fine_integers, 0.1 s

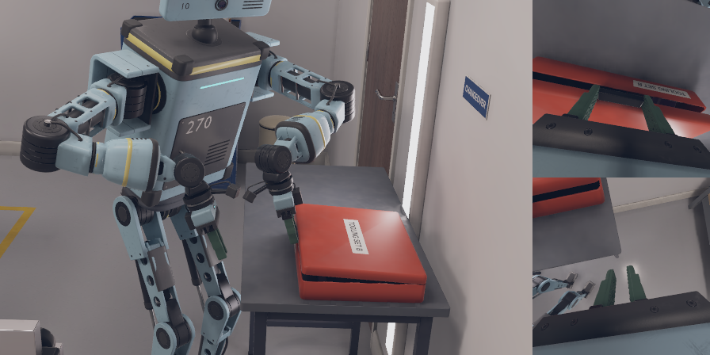R 426 -300 126, 35 18 -92, 65 -75 10, 20. L 434 -39 89, 21 19 -96, -65 76 0, 70. Base. Camera 1429 -1383 887, -59 72 -36, 77 64 4
42637,-29977,12578,-28282,-10904,-6187,1960,43434,-3908,8925,-10010,26876,1468,7000,0,0,0

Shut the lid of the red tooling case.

42625,-29988,12573,-28280,-10900,-6194,1960,43193,-4039,6636,-10124,27213,1363,6390,-11,-8,-4
